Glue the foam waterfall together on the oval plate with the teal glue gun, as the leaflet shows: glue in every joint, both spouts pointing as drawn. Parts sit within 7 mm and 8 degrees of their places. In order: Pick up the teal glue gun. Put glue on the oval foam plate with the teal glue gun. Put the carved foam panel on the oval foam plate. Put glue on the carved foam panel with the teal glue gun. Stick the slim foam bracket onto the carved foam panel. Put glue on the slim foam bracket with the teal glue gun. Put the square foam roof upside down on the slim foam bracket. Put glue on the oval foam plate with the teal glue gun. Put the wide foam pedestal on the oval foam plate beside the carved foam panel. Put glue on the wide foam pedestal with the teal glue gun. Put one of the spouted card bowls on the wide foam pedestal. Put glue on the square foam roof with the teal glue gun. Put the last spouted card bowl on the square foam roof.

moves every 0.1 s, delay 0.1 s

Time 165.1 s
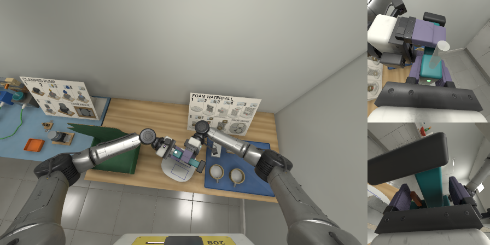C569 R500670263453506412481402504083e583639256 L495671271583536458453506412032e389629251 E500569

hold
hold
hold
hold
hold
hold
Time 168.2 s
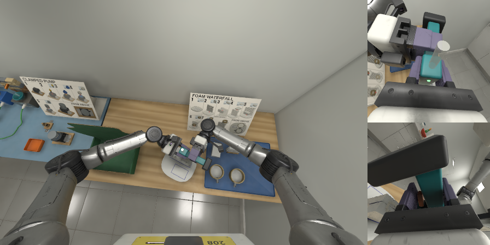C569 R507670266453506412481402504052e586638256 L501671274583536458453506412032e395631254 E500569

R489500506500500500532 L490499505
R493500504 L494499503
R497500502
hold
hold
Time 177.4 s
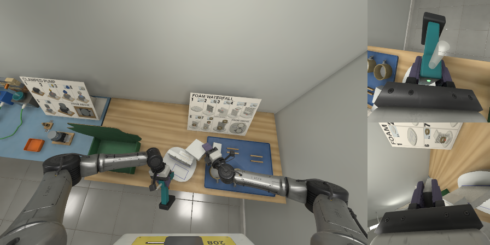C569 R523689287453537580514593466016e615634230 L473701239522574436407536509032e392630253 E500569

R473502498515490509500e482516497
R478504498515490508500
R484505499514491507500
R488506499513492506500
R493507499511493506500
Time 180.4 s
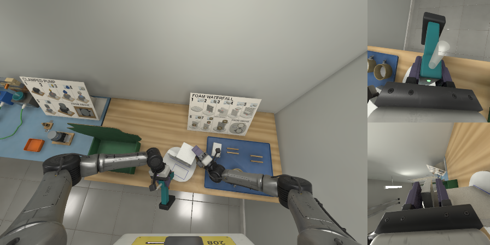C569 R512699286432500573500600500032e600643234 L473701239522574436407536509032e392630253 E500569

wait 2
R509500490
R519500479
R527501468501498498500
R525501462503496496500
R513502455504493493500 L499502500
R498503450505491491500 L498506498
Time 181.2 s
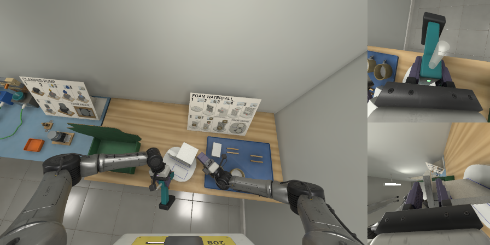C569 R521699276430501571504600502032e609639230 L473700244522574436407536509032e391630258 E500569

R484505449505490491500 L497508496
R477506451505491491540 L497508496
R471506453505492492540 L497508497
R468507455504492493540 L497509496
R465508458504492493540 L497509496
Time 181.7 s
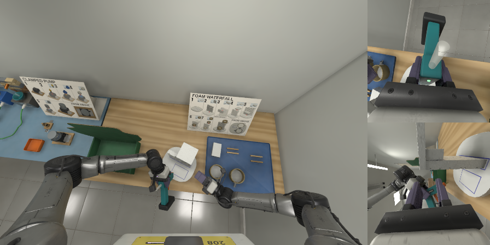C569 R512702247420507559518597513032e607643219 L472705238522574436407536508032e392632251 E500569

R464509461504493493540 L497509496
R462511463504493492540 L497509498e501501500
R460512467504492492500 L498508498
R459514474504491492500 L499507499
R462515481504492491500 L500507500499499500500
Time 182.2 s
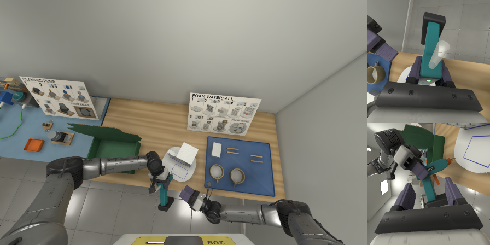C569 R494706233415514551528594521071e597649216 L470709240522574436407536509032e392632255 E500569

R468516491504492491500 L501507501
R474515499503493493500 L502505501
R486510504502495496500
R495504502 L500500501
R501501499500500499500
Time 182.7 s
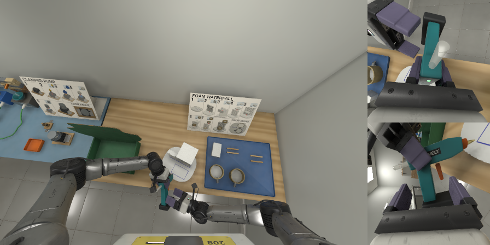C569 R479714225411522540536588532084e586655212 L471713236523574436407536508032e394634249 E500569

hold
R500500500
R498501501 L500500501
R493506505 L501503503
R487511510 L503507505499501500500
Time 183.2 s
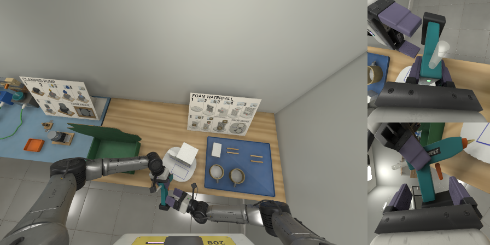C569 R479714225411522540537588532084e585655212 L471713236523574436407536508032e394634249 E500569

R484514514 L503508506499501501500
R483515515 L504508505
R486514513 L503508504
R488511510 L503507503
R493506506
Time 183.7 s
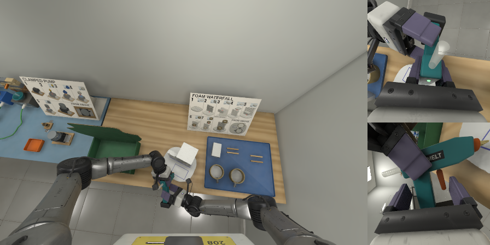C569 R471721236412522541537588531084e572657221 L472717243521574436407535509032e399636255 E500569

L501501501
hold
R501500500500500500465
hold
R500500500
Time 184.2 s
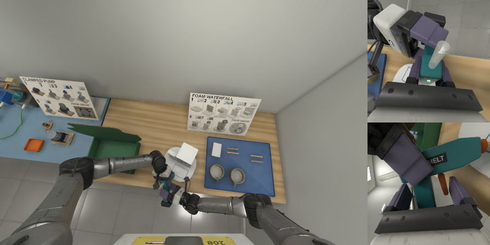C569 R470722233411522540536588532084e572657218 L473719239522574436407535508032e400637250 E500569

hold
hold
hold
hold
hold
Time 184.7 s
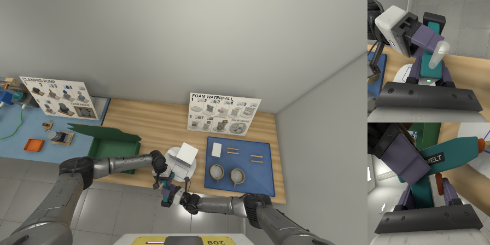C569 R470723233411522540536588531053e572657218 L473718240522574436407535508032e399637250 E500569

L501500499
R504499499 L504500498
R507499496 L508499495
R510499495 L510500494
R510500495 L510500494
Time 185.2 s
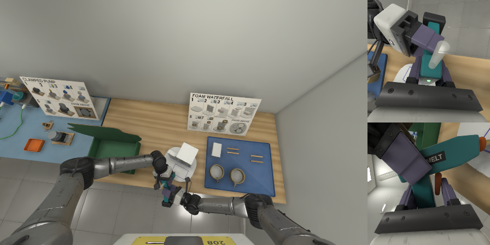C569 R472723232411523540536588531051e573657217 L475718239522574436407535508032e400637250 E500569

R510500496 L510500495
R510500495 L510500494
R510499494 L510500494
R509499495 L510500494
R509499496 L510499495
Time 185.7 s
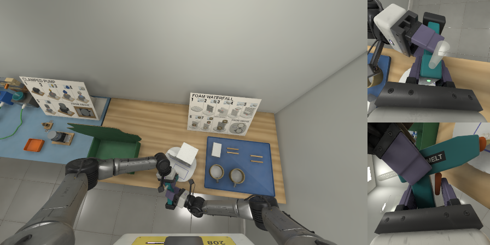C569 R477723229411523540536588531051e577656216 L480718236522574436407535508032e403639250 E500569

R509500495501500500500 L510500494
R510500495 L510500494
R509500495501500500533 L510500494
R506499498
hold
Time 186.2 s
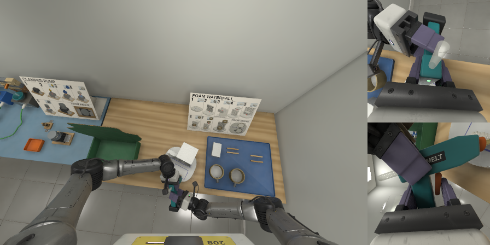C569 R482723226412523541537588531054e582655215 L485718233522574436407535509032e407641250 E500569

hold
hold
L501499500
hold
hold
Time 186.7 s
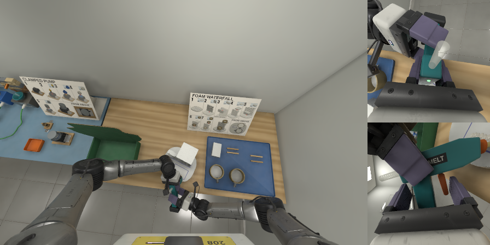C569 R482722226411522541536588532084e582655215 L485719233522574436407535508032e407641250 E500569

hold
R513497494
R526494488500500499500 L499498500
R537493485499502496500 L499494497
R537493489499504492500 L496489494e491494502
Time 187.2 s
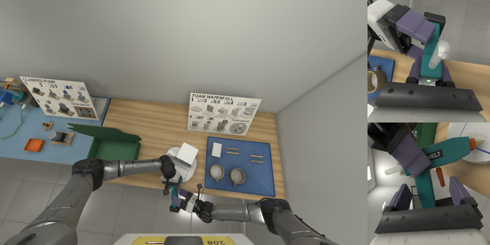C569 R491721223412524542539587531084e590653212 L485718233522574436407535508032e407641250 E500569

R534494498499507488500 L493486493499498498500e485493500
R534496508499509485500 L494486494498496495500
R535497518499510483500e527486474 L493487493497494493500
R537498525499510482500e524485479 L491488492497492492500
R538498534499510482500e520487488 L488489492498491491500
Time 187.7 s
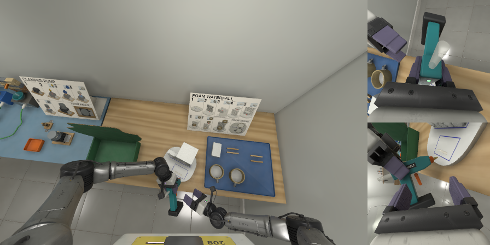C569 R508718226427545552562575522084e604647202 L482712229531571436409542502032e399639248 E500569

R539499538499510483486e518488499 L486490492498491490500
R539500543499510483500e516489513 L484492491498490490500
R539501546499510483500 L483493492498490491500
R537503548499509483500 L481495491497491491500
R536504548498509482500 L480495492497491490500
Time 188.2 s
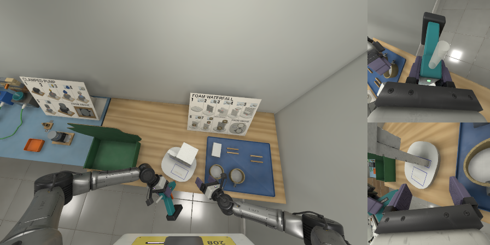C569 R529719250456566562586551507076e614640206 L474708225555561443419557484032e383634235 E500569

R535506548498510482500 L479496491498491490500
R533507547498510483500 L479496491498491490500
R530509545499510483500 L480496491498491490500
R528510543499510482500 L481496492498491491500
R522512537499510483500 L483496493498492492500
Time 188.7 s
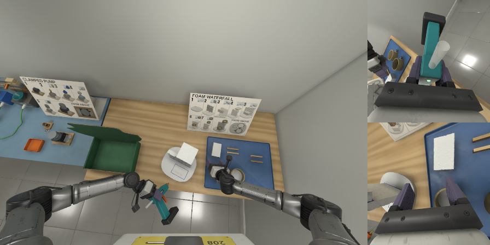C569 R544722275487575565596525491070e613639220 L464706225571549450433568472032e373630229 E500569

R517513531499509484500 L484496494498493492500
R513513522499508486500 L487495494498494493500
R509511515499506489500 L490496495498495494500
R504506508499503494500 L495497497499497496500
L498499499
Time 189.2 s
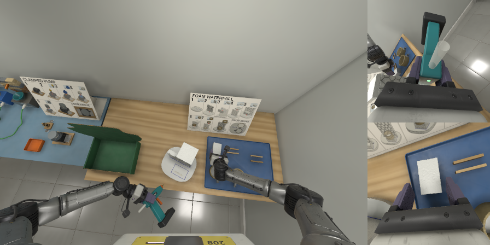C569 R552728284513577563598501478070e604644226 L458704218582539459445575462032e369627213 E500569

R501500500
hold
hold
hold
R502510507
R503519514
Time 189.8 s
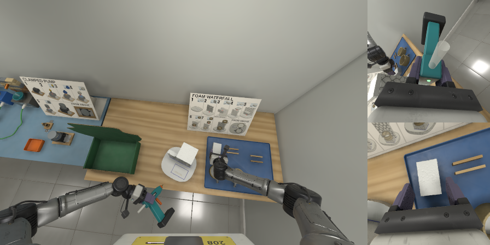C569 R552729285514577563598500478070e603644226 L457704218582539459445575462032e368627213 E500569

R503522519
R503520517
R503517514
R503514510
R501507506
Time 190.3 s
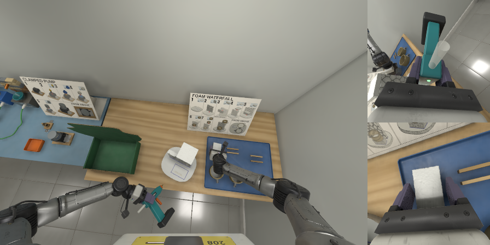C569 R554738292514577563598500478070e597647230 L457704218582539459445575462032e368627213 E500569

hold
R500500500
R500500500500501500496
hold
R499500500500500500500
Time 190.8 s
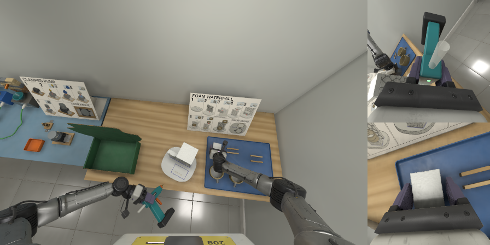C569 R554740297515577562597500477070e594647234 L457704222582539458445575463032e368626218 E500569

hold
R500500500500500500496
R500500500
R500500500500500500496
hold
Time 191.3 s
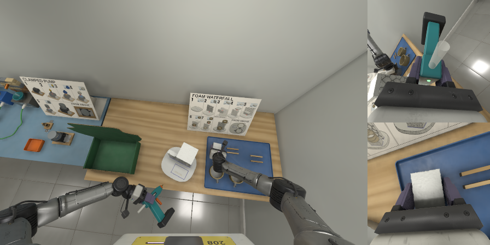C569 R554740294514577563597500478059e595647231 L457704218582539459445575462032e368627213 E500569

R500500500500500500496
hold
R500500500500500500496
hold
R500500500500500500496
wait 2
R500490500
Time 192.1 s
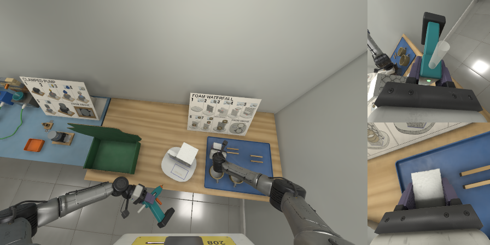C569 R554740294514577563597500478054e595647231 L457704218582539459445575462032e368627213 E500569

R501479498500499500500
R506471490500496500500e530485498
R511469480500492500500
R511466470500487500500
R507465463500484500500
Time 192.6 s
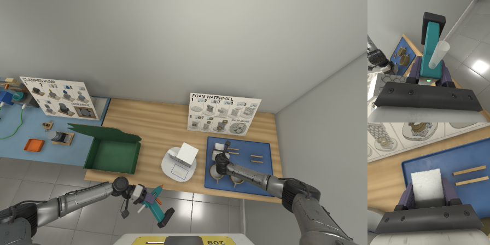C569 R558729290510577563599500485054e611640230 L458705220582539458445575462032e369628216 E500569

R499466459500483500500
R490469458500482500500 L500499500
R479474458500481500500
R470479460501480500500
R462485462501480500500
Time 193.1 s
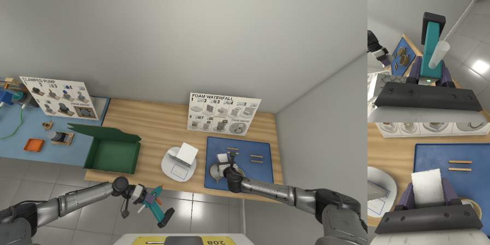C569 R552712271490577563599500516054e622630224 L457704222582539458445575463032e367626218 E500569

R457489465500480500500
R452494469500481500500
R450498473500481500500
R448503476500481501500
R447506481499481501500
